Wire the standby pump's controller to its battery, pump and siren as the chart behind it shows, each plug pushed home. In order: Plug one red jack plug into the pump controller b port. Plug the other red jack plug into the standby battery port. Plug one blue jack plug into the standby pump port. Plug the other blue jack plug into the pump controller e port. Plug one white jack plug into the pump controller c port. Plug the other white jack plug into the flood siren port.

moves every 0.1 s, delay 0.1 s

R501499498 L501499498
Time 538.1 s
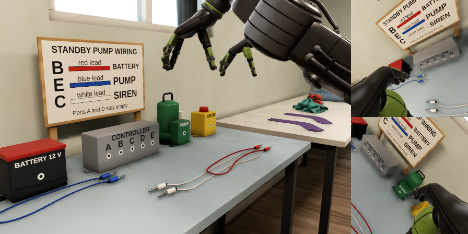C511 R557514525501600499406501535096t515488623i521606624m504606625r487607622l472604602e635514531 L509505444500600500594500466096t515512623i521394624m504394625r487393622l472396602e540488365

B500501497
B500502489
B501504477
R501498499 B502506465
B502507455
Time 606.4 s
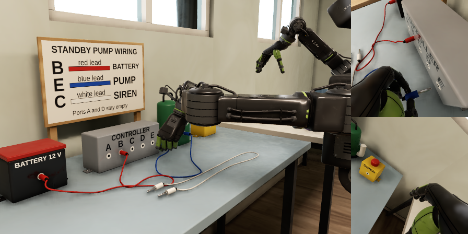C511 R608514594500600499423501564096t515488623i521606624m504606625r487607622l472604602e684514574 L489580503492590542556469577003t518467607i519442609m507456566r490458559l478459554e517529427

L494499504e501498506
L494499503e501499506
L495500502e501500505
L496499503e501500506
L497499502e501499503
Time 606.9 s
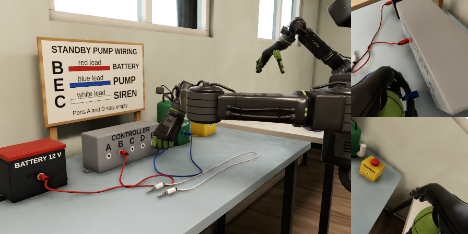C511 R608514594500600499423501564096t515488623i521606624m504606625r487607622l472604602e684514574 L486580505492590542556469577003t518467607i519442609m507456566r490458559l478459554e518528430

hold
L500498499
hold
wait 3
L500500498
hold
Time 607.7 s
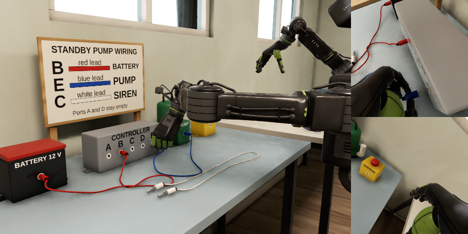C511 R608514594500600499423501564096t515488623i521606624m504606625r487607622l472604602e684514574 L486580505492590542556469577003t518467607i519442609m507456566r490458559l478459554e518528430

hold
L499499499
L499499500t501494497i501506497
L499498501t501492496i501508496m500500499r500499499l500500499
L498498502m500500498r499499498l500499498
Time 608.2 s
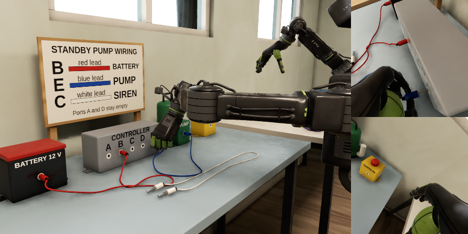C511 R608514594500600499423501564096t515488623i521606624m504606625r487607622l472604602e684514574 L485580506492590542556469577002t518466606i519443609m507456566r490458559l478459554e518528431

L496499503t501491496i501509496
L495499504m500500498r500499498
L494499505t502490495i502510494
L493499505t503488494i503512493l500500499
L494499505t503487493i503513492m500499499
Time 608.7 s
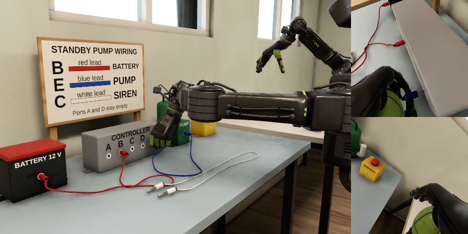C511 R608514594500600499423501564096t515488623i521606624m504606625r487607622l472604602e684514574 L483580508492590542556469577001t516465606i521443608m507456563r490457556l478458551e519528433

L493498506t504486492i501515491
L492498507t504484492i499516490
L491499506t506484492i503517490
L491499506
L493499506t506484491
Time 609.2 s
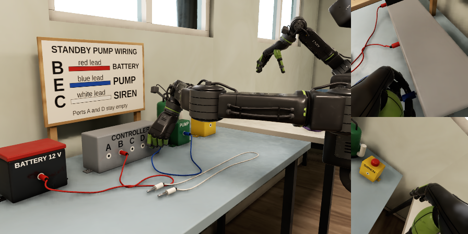C511 R608513594500600499423501564096t515488623i521606624m504606625r487607622l472604602e684514574 L481580509492590542556469577001t515465605i519443608m507455562r490457556l478458551e520528436

L495499504
hold
hold
hold
L497499500t503491496i501509495
L498500498t500500501i500501500
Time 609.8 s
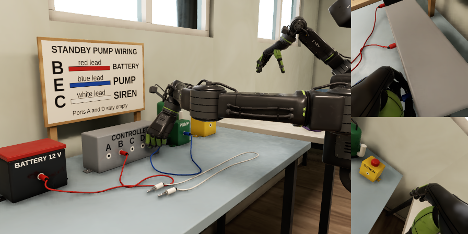C511 R608513594500600499423501564096t515488623i521606624m504606625r487607622l472604602e684514574 L480580510491590542556469577001t515465605i519443608m507455562r490457556l478458551e520528437

L498500498t500502500i500498500
Lt500504501i500496500
Lt501507499i499491499m500501503r500501502l500500501
Lt502508500m500501506r500500504l501503503
L501499498t503506500i499496499r500501504l501501504
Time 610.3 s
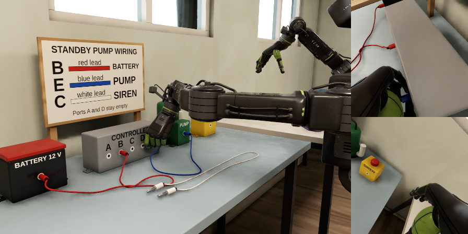C511 R608514594500600499423501564096t515488623i521606624m504606625r487607622l472604602e684514574 L479580510492590542556469577013t515473605i518434608m507456566r490458558l478459552e519528436

Lt502500501m500500506l501502504
L501497498i500501500m500500505r500503504l501500505
L501495498m500501505r500502504
L502491496r500501504
L503487494l500500501
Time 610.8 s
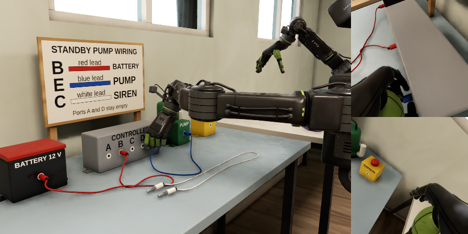C511 R608514594500600499423501564096t515488623i521606624m504606625r487607622l472604602e684514574 L480579510492590542556469577013t517473606i518434608m507456573r490460564l479461558e519527435

L508482490
L514479486r500500501
L520475482500501500500e497486480
L524472477499503500500
L526471472497506501500
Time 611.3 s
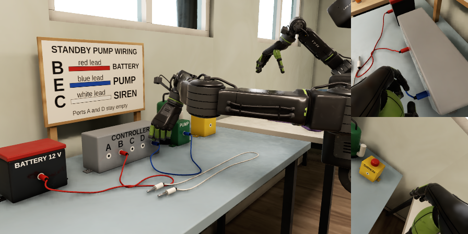C511 R608514594500600499423501564096t515488623i521606624m504606625r487607622l472604602e684514574 L487568503491590542557469576012t517473606i518434608m507457574r490460566l479461559e518521426

L525469469495510502500
L524467465493514503500e502473468
L523465462491517504500e508458464
L523464461490518504500e512458463
L523465460490519503500e515465462
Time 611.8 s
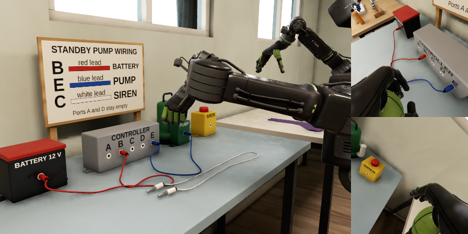C511 R608514594500600499423501564096t515488623i521606624m504606625r487607622l472604602e684514574 L501550485495594533575482563012t517473606i518434608m507457574r490460566l479461559e520506407

L523465460490519503500e518469462
L523465461490519504500e520472462
L521466463491518504500e521477464
L519470466492516503500e520484468
L516477473493512502500
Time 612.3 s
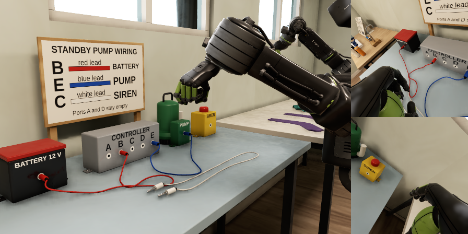C511 R608514594500600499423501564096t515488623i521606624m504606625r487607622l472604602e684514574 L513532464496598519593497536012t517473606i518434608m507457574r490460566l479461559e531492387

L511484482496507501500
L505491491498503500500
L502496496
hold
hold
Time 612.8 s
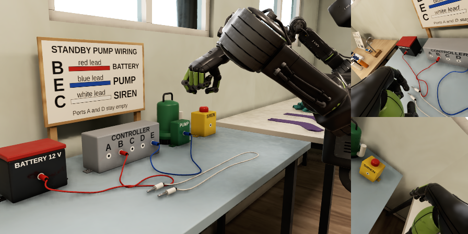C511 R608514594500600499423501564096t515488623i521606624m504606625r487607622l472604602e684514574 L517526457496599514596500527012t517473606i518434608m507457574r490460566l479461559e533492383

hold
B501503503
B503512513
L498500498500501500500 B505525526
B507537539
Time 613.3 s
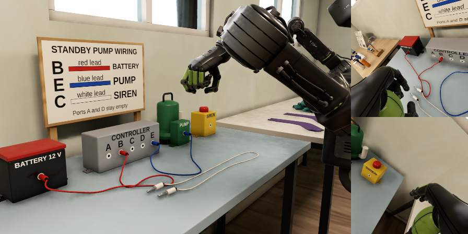C511 R600514591500600498421501561096t515488623i521606624m504606625r487607622l472604602e675514573 L514525450495599513595501530012t517473606i518434608m507457574r490460566l479461559e531493375

B509547550
B510555558
L501499500 B510560563
B510561565
B510559562
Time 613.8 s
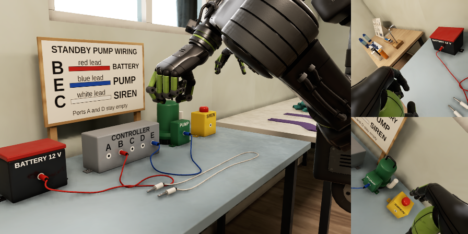C511 R541514552501600499408501540096t515488623i521606624m504606625r487607622l472604602e625514557 L492526395493599512585500552012t517473606i518434608m507457574r490460566l479461559e528493333

B510555558
B509548551
B507538541
B505526528
B503513514
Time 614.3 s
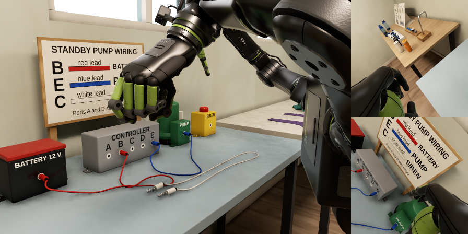C511 R511513521501600500403501526096t515488623i521606624m504606625r487607622l472604602e589514537 L486527359491599511577499564012t517473606i518434608m507457574r490460566l479461559e533492299

hold
hold
hold
hold
hold
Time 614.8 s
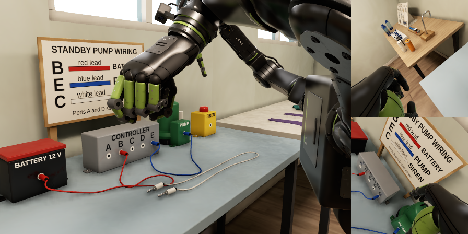C511 R511514522501600499403501525096t515488623i521606624m504606625r487607622l472604602e588514536 L487526359491599510576500565012t517473606i518434608m507457574r490460566l479461559e533492298

hold
hold
hold
hold
Ri499500500m500491500r500498500
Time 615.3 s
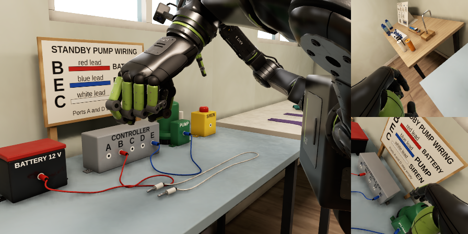C511 R511514521501600499403501525096t515488623i521606624m504606625r487607622l472604602e588514536 L487526359491599511576500565012t517473606i518434608m507457574r490460566l479461559e533492298

Ri497500500m500470494r500475500l501490505
Ri495500500m501448474r501445484l504460505
Rm502451454r502442458l507438483
Ri497500500m502472459r502465448l506450456
Rm501492477r501490464l503479457
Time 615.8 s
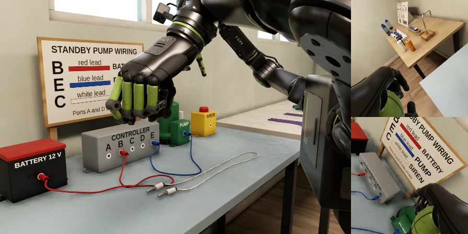C511 R511514521501600499403501525072t515488623i516604624m506545582r489541581l478540585e588514536 L486526358491599511576500565012t517473606i518434608m507457574r490460566l479461559e533492298

Rl500499478
Rm500500498l500501495
R500500498t500506501i500489501l500501496
R500503493500501500500t500512501i500484500
R500507487499502501500t500514501i500486496
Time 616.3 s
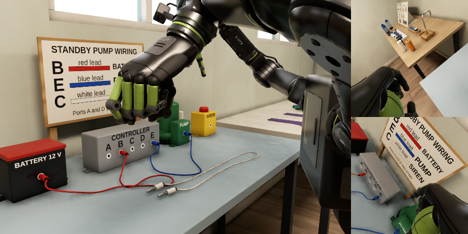C511 R510515519501600499404501526055t515497624i515591624m506544575r490540567l478539560e588514536 L486526359491599511576500565012t517473606i518434608m507457574r490460566l479461559e533492298

R499514477498503501500t500511497i500486485
R498519468497505501500t500511490i501488484
R498524462496506501500t500512483i501490489
R498526458496507502500t501510486i502490497
R497527457496507502500t501511492i501494500
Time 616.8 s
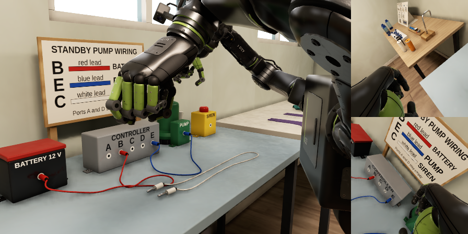C511 R509526502498600494406500535029t516515609i516573608m506544575r490540567l478539560e586517536 L486526358491599511576500565012t517473606i518434608m507457574r490460566l479461559e533492298

R497527457496507502500t501511497i501495499
R497528457495507502500t501509499i500498499
R498527458495506502500t500501499i501495498m500500499r500500498l501500499
R498527458496506501500t500499500i500497500r500500499l501500500e475500491
R498527457496507502500t500501500
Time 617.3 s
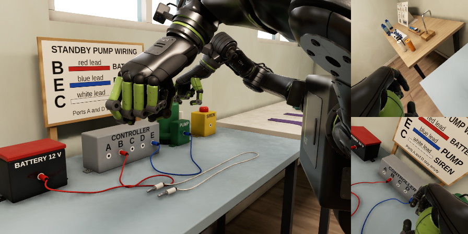C511 R507541479493599487412500547016t517524606i518566607m506544574r490540565l479540559e575518533 L486526358491599511576500565012t517473606i518434608m507457574r490460566l479461559e533492298

R497527457496507503500t500503500m500500501
R498527458496507502500t500503499i500497499m500500501
R498527457496507502500t501507498i502492497m500500497r500500497l500500498
R498527458496507503500t500502500i500498500m500500499r501500500l500499500
R498527457496507503500t500499501i499503501m500500501r500500501e462501469
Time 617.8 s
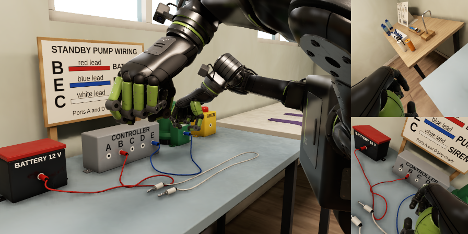C511 R506557455487597482419500558007t517530605i519561606m506544572r490540564l479539558e555522522 L486526358491599511576500565012t517473606i518434608m507457574r490460566l479461559e533492298

R498528458497507503500i499505502l500500501e464495467
R498528462497506503500e469492466
R499529467496506502500e473503467
R500529476497505502500e479513474
R501527486498504502500e487509484
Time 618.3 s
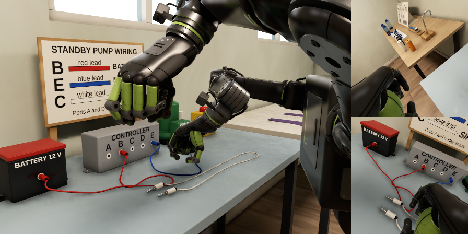C511 R504573436480596479426500567012t517528606i518566608m506544574r490540566l478539560e538522504 L486526358491599511576500565012t517473606i518434608m507457574r490460566l479461559e533492298

R501519494e494500492
R501511499499501500500e498498497
hold
hold
hold
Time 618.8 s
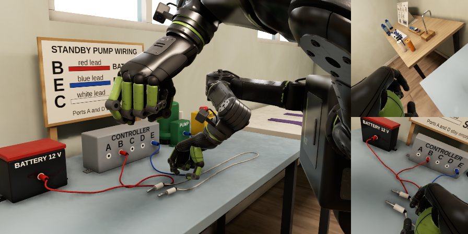C511 R504579434479595478428500569012t517528606i518566608m506544574r490540566l478539560e537522502 L486526358491599511576500565012t517473606i518434608m507457574r490460566l479461559e533492298

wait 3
R502499502
R502498502
hold
hold
R501500500
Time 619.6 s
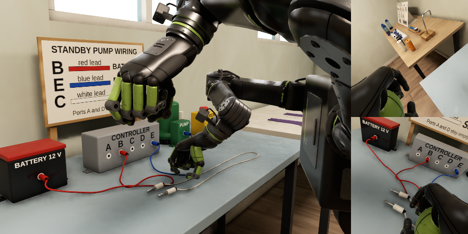C511 R504579434479595478428500569012t517528606i518566608m506544574r490540566l478539560e537522502 L486526358491599511576500565012t517473606i518434608m507457574r490460566l479461559e533493298

R498504498500501501500
R495509496500502500500
R492514495500503500500
R491516496500504500500
R493514499
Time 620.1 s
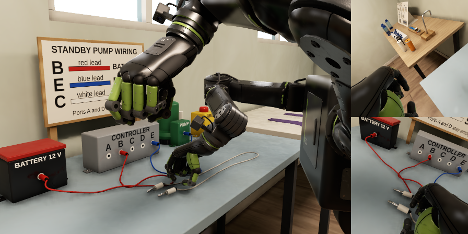C511 R501585432478595479431500572012t517528606i518566608m506544574r490540566l478539560e534526498 L486526358491599511576500565012t517473606i518434608m507457574r490460566l479461559e533493298

R495510503
R496508505
R497508505
R498507503
R500505502
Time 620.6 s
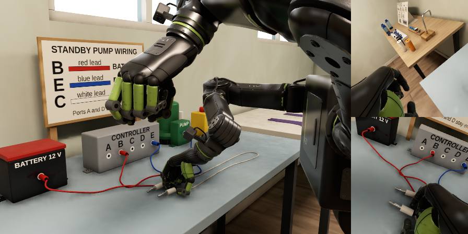C511 R498590434478595479431500573012t517528606i518566608m506544574r490540566l478539560e535529499 L486526358491599511576500565012t517473606i518434608m507457574r490460566l479461559e533492298

R501502501
hold
Rt500505501i500495500
hold
Ri500495500
Ri501495500
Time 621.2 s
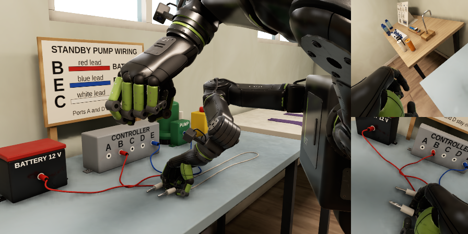C511 R498591434478595479431500573007t518531606i518562608m506543574r490540566l478539560e535529499 L486526358491599511576500565012t517473606i518434608m507457574r490460566l479461559e533493298

Ri501495500
Rt500502500i501495500
Rt500499499i500499499
Rt500502498i500498498m500500498r500500499l501500499
Rt500505497i501496497m500500497r500500497l501500497
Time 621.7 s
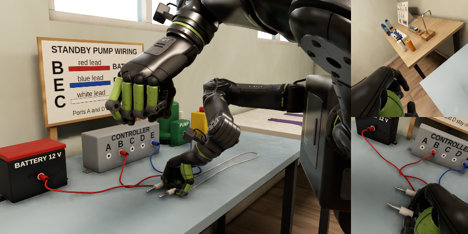C511 R498591434478595479431500573004t518531606i519558608m506543574r490540566l478539560e535529499 L486526358491599511576500565012t517473606i518434608m507457574r490460566l479461559e533492298

Rt500505498m500500497
Rt500505499i501495498m500500497r500500497l501500497
Ri500494498m500500497r500500497
Rm500500497l501500498
Rm500500497r500500497l500500498
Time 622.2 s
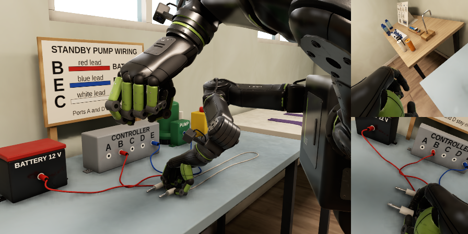C511 R498591434478595479431500573002t518534605i518558607m506544569r490540561l479539555e535529499 L486526358491599511576500565012t517473606i518434608m507457574r490460566l479461559e533493298

hold
Rm500500497r500501497l500500498
R501498501
R501495501m500500497r500501498l500501498
R501490501499501501500t500503499i501495498m500501498r500501499
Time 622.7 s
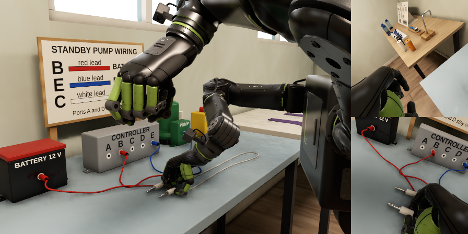C511 R498590434478595479431500573002t518534606i518558608m506544564r490541557l479540552e535529499 L486526358491599511576500565012t517473606i518434608m507457574r490460566l479461559e533493298

R501485502499502500500t500501499i501497499r500501499l500501499
R500482506499506499500m500501501r500502500l500501500
R499480511498512499500m500500502r500501501l500500501
R497479516496518499500i500497498m500499503r500500502l501500502e502482501
R496479520495522498500e504470502
